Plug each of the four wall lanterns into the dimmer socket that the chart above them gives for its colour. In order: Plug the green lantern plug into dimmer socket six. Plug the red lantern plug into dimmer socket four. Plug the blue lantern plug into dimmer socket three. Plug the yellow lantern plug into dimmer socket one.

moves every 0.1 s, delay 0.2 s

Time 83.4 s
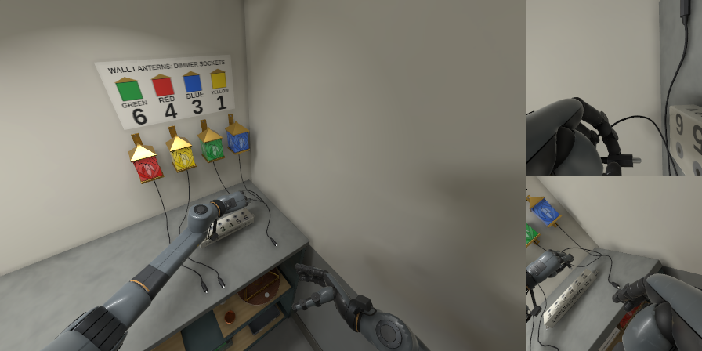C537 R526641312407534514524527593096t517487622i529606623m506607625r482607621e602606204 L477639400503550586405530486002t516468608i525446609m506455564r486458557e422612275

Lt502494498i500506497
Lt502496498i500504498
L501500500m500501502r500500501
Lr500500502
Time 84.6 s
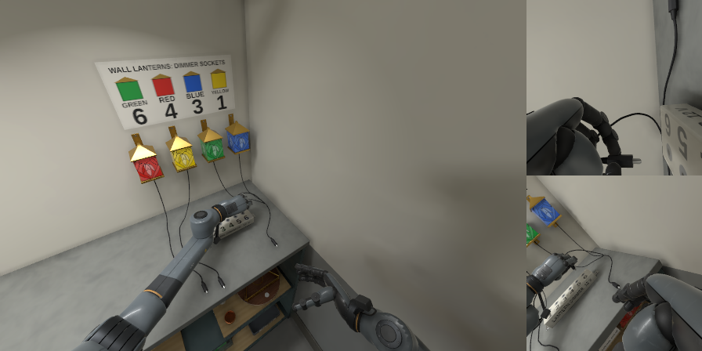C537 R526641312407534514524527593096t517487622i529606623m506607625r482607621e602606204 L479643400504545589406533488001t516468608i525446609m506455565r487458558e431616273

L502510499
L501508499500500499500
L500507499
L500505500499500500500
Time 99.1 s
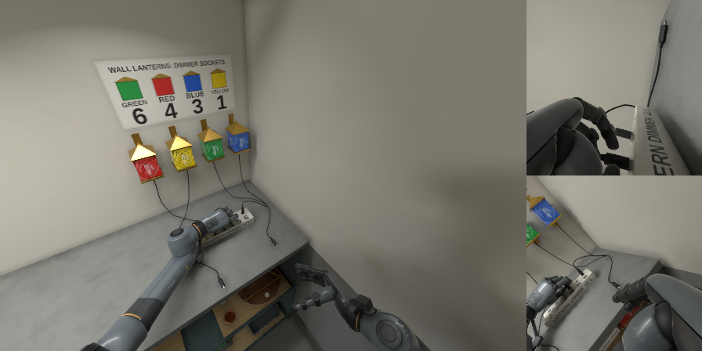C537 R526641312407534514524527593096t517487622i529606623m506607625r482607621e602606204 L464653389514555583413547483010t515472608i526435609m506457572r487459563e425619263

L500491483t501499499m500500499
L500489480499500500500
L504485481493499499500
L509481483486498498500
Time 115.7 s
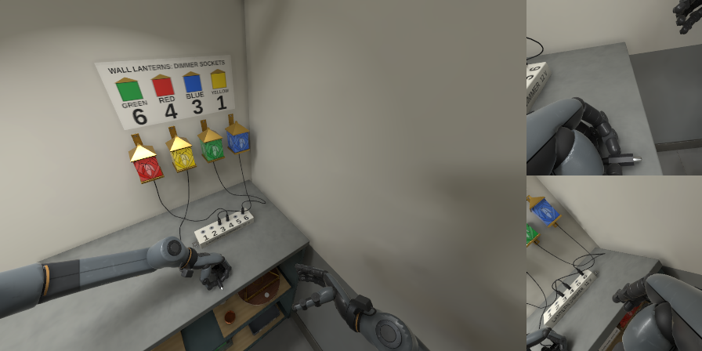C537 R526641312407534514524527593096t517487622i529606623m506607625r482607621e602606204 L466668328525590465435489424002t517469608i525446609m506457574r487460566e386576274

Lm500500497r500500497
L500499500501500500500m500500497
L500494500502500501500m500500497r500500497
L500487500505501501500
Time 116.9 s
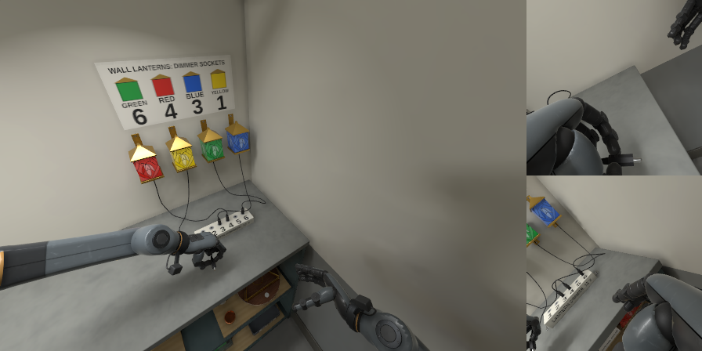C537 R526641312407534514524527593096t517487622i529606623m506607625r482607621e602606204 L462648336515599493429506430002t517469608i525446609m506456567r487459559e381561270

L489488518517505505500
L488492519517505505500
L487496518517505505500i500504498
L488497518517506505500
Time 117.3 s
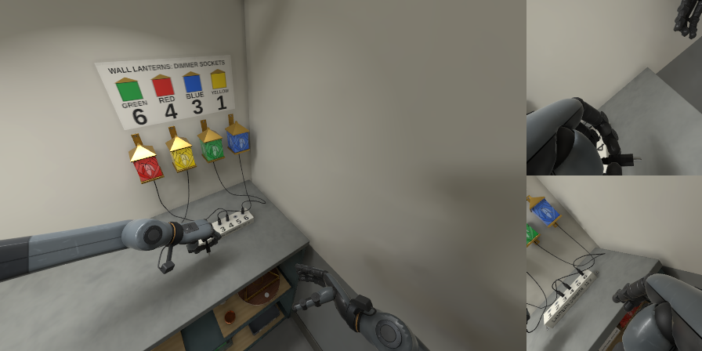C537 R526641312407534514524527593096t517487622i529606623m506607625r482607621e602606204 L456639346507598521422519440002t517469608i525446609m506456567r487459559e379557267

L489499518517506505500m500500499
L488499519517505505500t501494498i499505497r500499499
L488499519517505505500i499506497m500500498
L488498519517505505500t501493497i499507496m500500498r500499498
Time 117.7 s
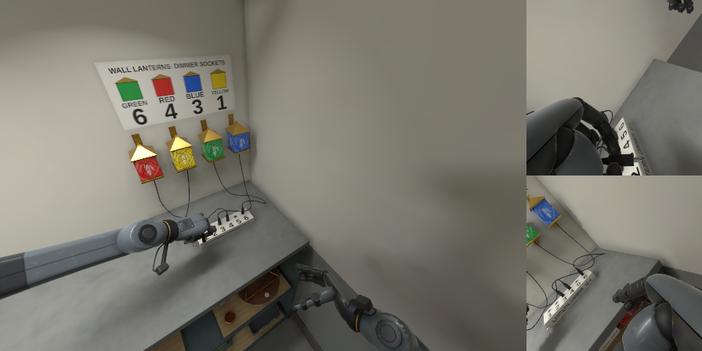C537 R526641312407534514524527593096t517487622i529606623m506607625r482607621e602606204 L451638355503590544416527452002t517469608i525446609m506455566r487459559e378564262

L487499519517505505500t502492497
L487499519518505505500i499507496
L488500518518505505500m500500499
L490502518517505505500
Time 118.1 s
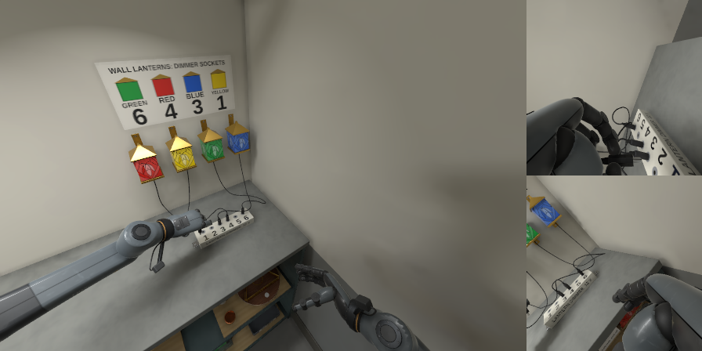C537 R526641312407534514524527593096t517487622i529606623m506607625r482607621e602606204 L445636364501576565411531466001t516468608i525446609m506455564r486457557e381584253

L494507517517505505500
L497511515517505505500
L500512512515504505500t502493497
L501510508511503504500t502495498i500504497
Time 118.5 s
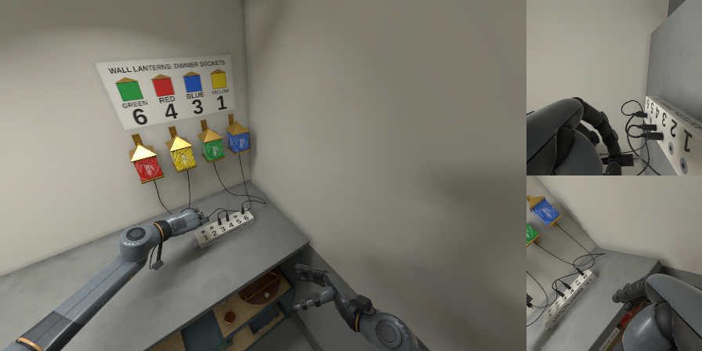C537 R526641312407534514524526593096t517487622i529606623m506607625r482607621e602606204 L441637372502557582407532481001t516468608i525446609m506455564r486457557e394605246

L501505504506501502500t502496499i500504498m500500501r500500501
Lm500500502
Lr500501502
Lt501496498m500500502
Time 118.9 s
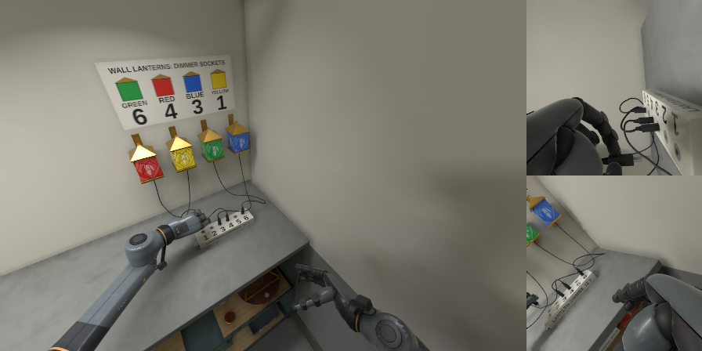C537 R526641312407534514524527593096t517487622i529606623m506607625r482607621e602606204 L441640376503545589405530488002t517469608i525446609m506456564r486457557e405615246

L500501500t501495498i500505497
L501504500t501492497i499507496
L501507500501500499500t501491496i499508495m500500499r500499499
L501510499501500498500i499509495m500500498r500499498
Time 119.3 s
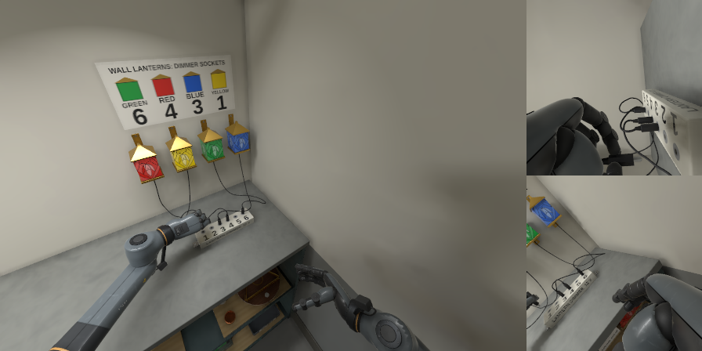C537 R526641312407534514524527593096t517487622i529606623m506607625r482607621e602606204 L441641376503545589405530488002t517469608i525446609m506456566r487458559e405615246

L501513498501500497500
L501513498
L501512499500500498500
L501509500500500499500
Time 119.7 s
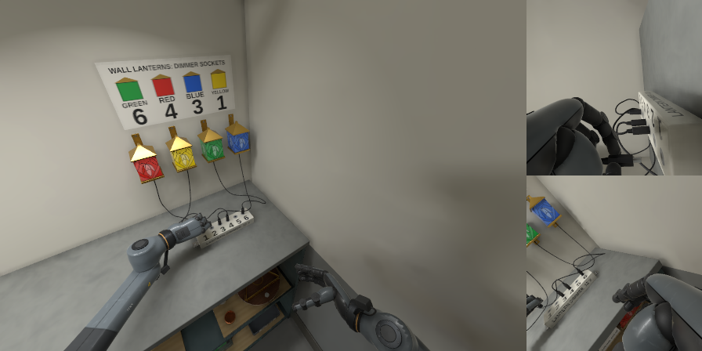C537 R526641312407534514524527593096t517487622i529606623m506607625r482607621e602606204 L442646375504544590406533489001t516468608i524447609m506456564r486457557e410618245

L500507500
L500505500
L500505500499500500500
L499504500497500498500
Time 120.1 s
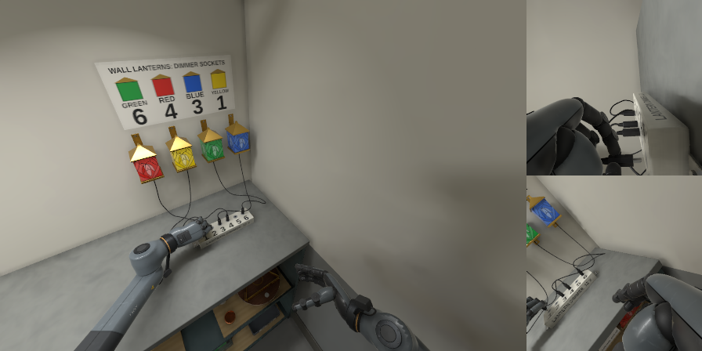C537 R526641312407534514524527593096t517487622i529606623m506607625r482607621e602606204 L442649375505544590407534489001t516468608i524447609m506456564r486457557e412619246

L499504500495500496500
L499505500493500495500
L499505499493500493500t503490496i499509494m500499499
L499506499494500493500t504488495i499511493
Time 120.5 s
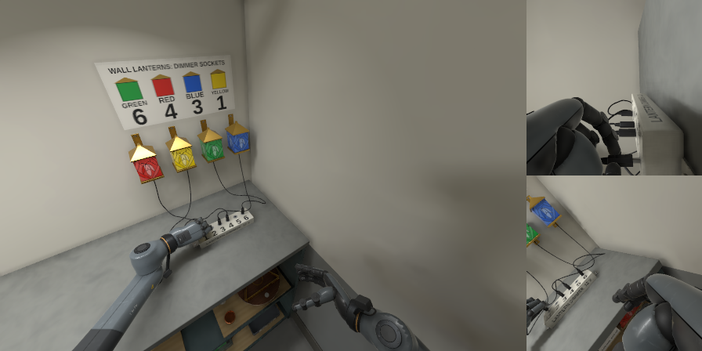C537 R526641312407534514524526593096t517487622i529606623m506607625r482607621e602606204 L442651375506547588408536487001t516468608i524447609m506456564r486457557e412619247

L499507500495501493500t504486494i499512492
L500508500497501493500t505485493i499514491
L500509499499500493500t505484492i499515490
L500510499500500493500t506482492i499517489
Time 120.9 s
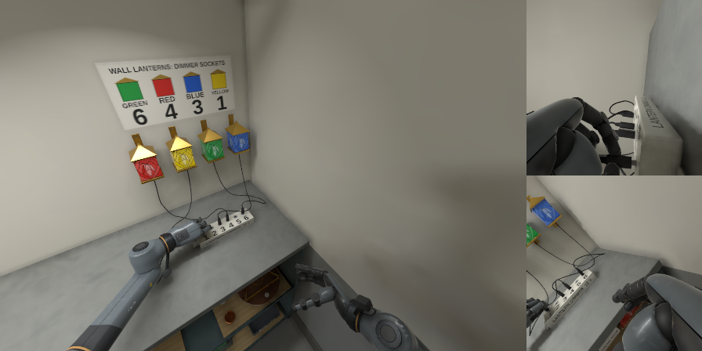C536 R526641312407534514524526593096t517487622i529606623m506607625r482607621e602606204 L441652375513553584412545485000t514467607i525446609m506455563r486457557e411618249

L499511499499500492500t507483492
L499511498499500493500
L499512498499499493500
L500513498499499493500
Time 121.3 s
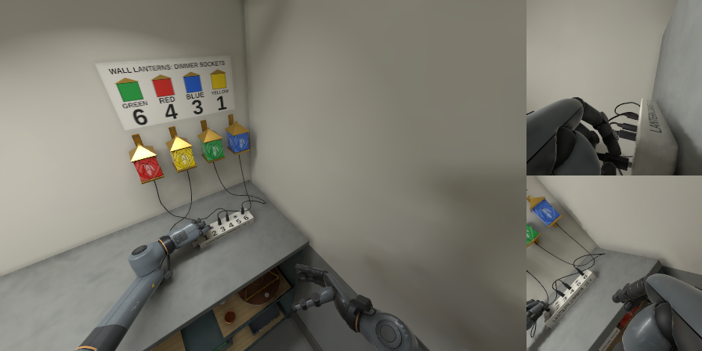C536 R526641312407534514524526593096t517487622i529606623m506607625r482607621e602606205 L441653375519551584418555485000t511465607i525446610m506455563r486457557e414619250

L500512498500500493500
L500511498t509484492i498518488
L500511499
hold
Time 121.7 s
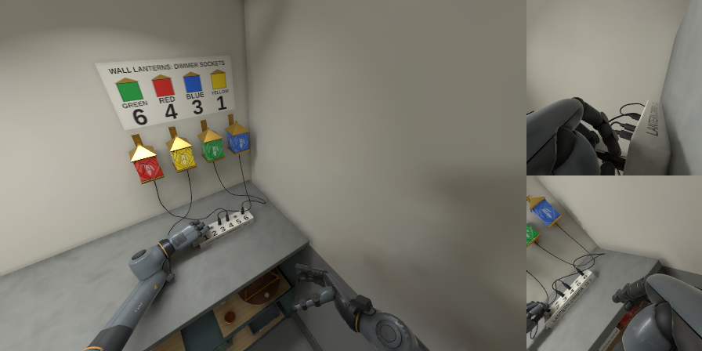C536 R526641312407534514524526593096t517487622i529606623m506607625r482607621e602606205 L441655375524548584424563486000t510464606i524446610m506455563r486457557e417621251

hold
L500506499498500505500t509485493
L500503499498500511500t508493498i499509493m500501502r500501502
L500501499499500513500t505508503i501489500m500500506r500502506
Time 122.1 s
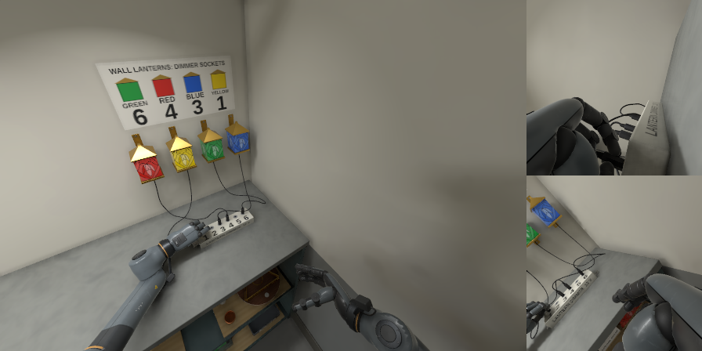C536 R526641312407534514524526593096t517487622i529606623m506607625r482607621e602606205 L442655375524549584423562485000t509464606i524447610m506455563r486457557e417621252

L499498499500500513500t506521504i502476502m500501509r500501506
L500496499500500512500t506524503i502476502m500500507r500501506
L501493499500500510500t504518501i502481501m500500505r500501506
L501492494500500507500i501492500m500501504r500501504e491497493
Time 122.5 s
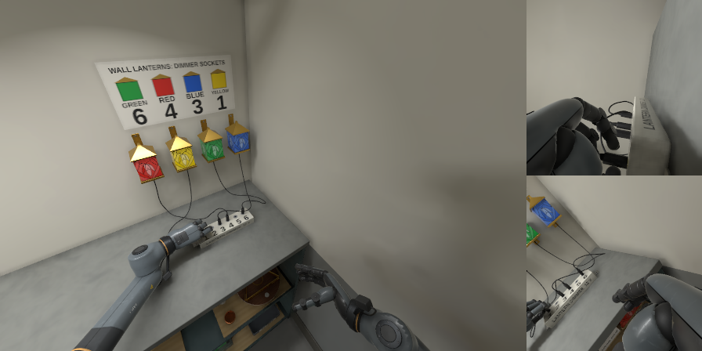C537 R526641312407534514524526593096t517487622i529606623m506607625r482607621e602606204 L441654374514554583413547484016t514476610i526432611m506456570r487459562e412619248

L501490488t501502500
L500485477500500500500
L501479468
L501473466
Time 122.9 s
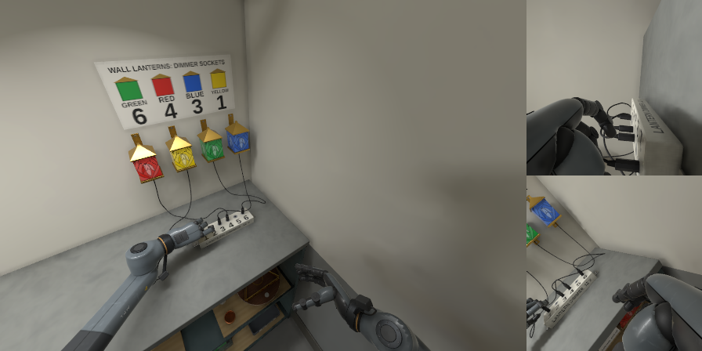C537 R526641312407534514524527593096t517487622i529606623m506607625r482607621e602606204 L441650370509555583409539484034t517488610i527420612m506457575r487460567e408617245

L501469469
L501468471
L501469473
L501474478
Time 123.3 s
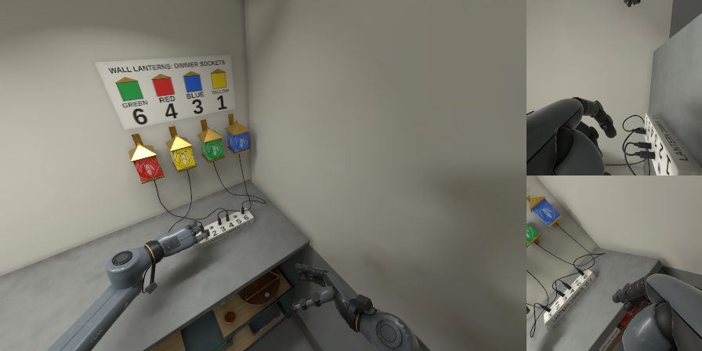C536 R526641312407534514524526593096t517487622i529606623m506607625r482607621e602606204 L442638356509555583409539484033t517488610i527420612m506457575r487460567e400612231

L501480483
L501489491
hold
hold
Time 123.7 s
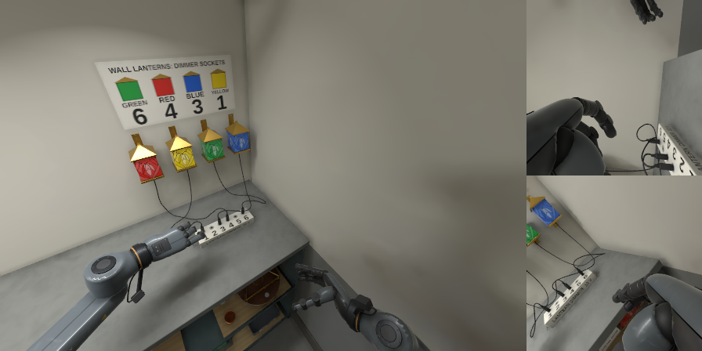C536 R526641312407534514524526593096t517487622i529606623m506607625r482607621e602606204 L442627347509555583409539484033t517488610i527420612m506457575r487460567e393604222

hold
hold
hold
hold
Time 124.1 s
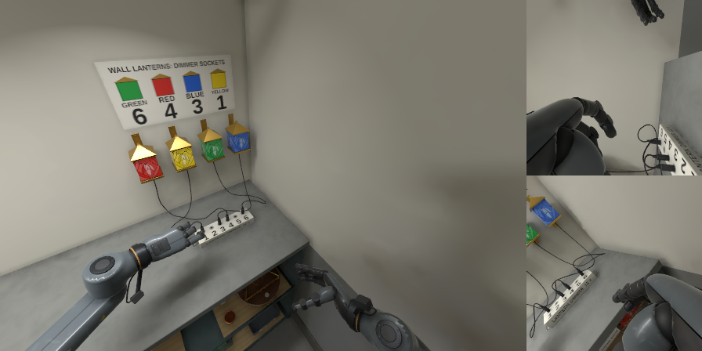C537 R526641312407534514524527593096t517487622i529606623m506607625r482607621e602606204 L442627347509555583409539484033t517488610i527420612m506457575r487460567e393604221

hold
hold
hold
hold
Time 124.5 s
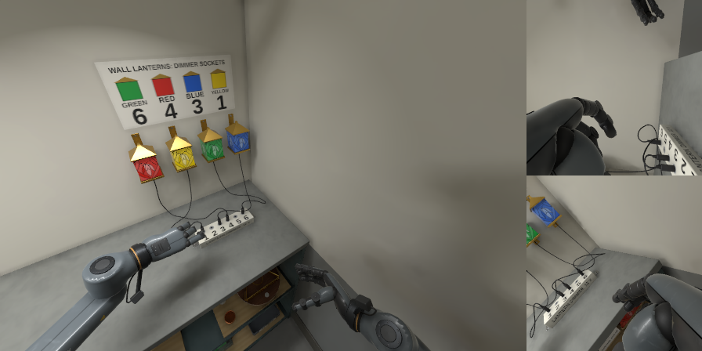C537 R526641312407534514524527593096t517487622i529606623m506607625r482607621e602606204 L442627347509555583409539484033t517488610i527420612m506457575r487460567e393604221

hold
hold
hold
hold
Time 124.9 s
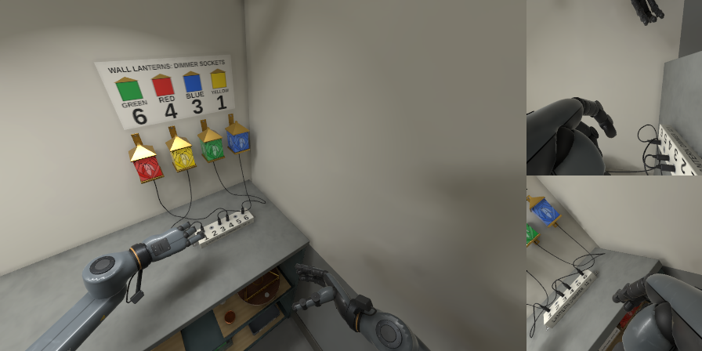C537 R526641312407534514524527593096t517487622i529606623m506607625r482607621e602606204 L442627347509555583409539484033t517488610i527420612m506457575r487460567e393604221

done
